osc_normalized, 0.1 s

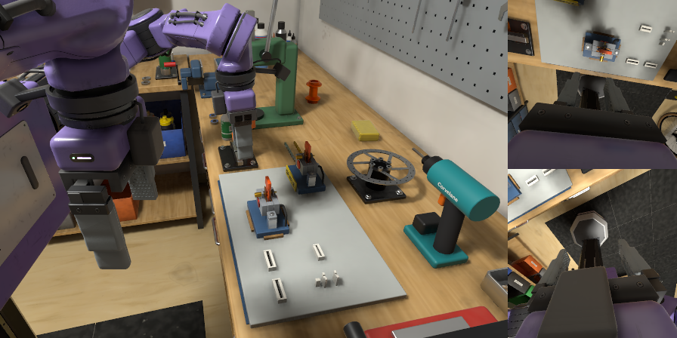R 345 -95 280, 0 0 -100, 0 -100 0, 94. L 451 217 194, 6 1 -100, 21 -98 0, 46. Base. Camera 483 -368 527, -2 83 -55, 100 1 -1

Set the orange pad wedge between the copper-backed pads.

[0.000, 0.000, 0.000, 0.000, 0.000, 0.000, -1.00, -0.013, 0.006, 0.006, 0.000, 0.000, 0.000, 0.02, 0.000, 0.000, 0.000]
